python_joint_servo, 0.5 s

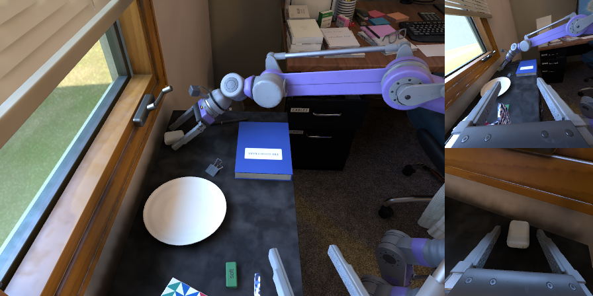R joints -19 72 93 39 39 124, 762 213 17, 51 63 -58, 78 -63 0, 80. L joints 74 17 136 83 115 72, 234 426 205, 72 -66 -23, -69 -71 -14, 80. Torso joints 234. Camera 171 661 632, 49 -55 -68, -77 -63 -5
right.servo_j([-0.329, 1.250, 1.615, 0.688, 0.684, 2.173])
right.gripper.move(0.080)
left.servo_j([1.292, 0.303, 2.378, 1.450, 2.009, 1.261])
left.gripper.move(0.080)
torso.move(0.234)

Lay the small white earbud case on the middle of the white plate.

right.servo_j([-0.330, 1.245, 1.620, 0.681, 0.678, 2.184])
right.gripper.move(0.040)
